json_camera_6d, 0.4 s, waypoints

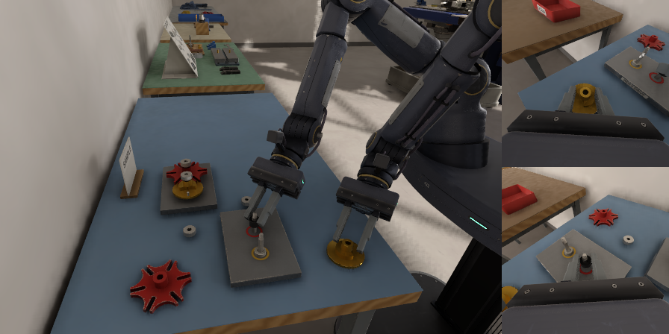R 10 102 611, -47 83 -31, -84 -31 45, 21. L 193 145 586, -47 83 -29, -84 -31 45, 36. Camera 465, 2 -85 -53
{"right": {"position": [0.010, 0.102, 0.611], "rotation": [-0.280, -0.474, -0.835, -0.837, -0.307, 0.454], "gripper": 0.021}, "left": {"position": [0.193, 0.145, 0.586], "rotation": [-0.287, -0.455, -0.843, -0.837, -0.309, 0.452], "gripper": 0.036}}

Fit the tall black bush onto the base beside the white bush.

{"right": {"position": [0.010, 0.110, 0.616], "rotation": [-0.280, -0.474, -0.835, -0.836, -0.307, 0.454], "gripper": 0.000}, "left": {"position": [0.193, 0.145, 0.586], "rotation": [-0.287, -0.455, -0.843, -0.837, -0.309, 0.452], "gripper": 0.036}}
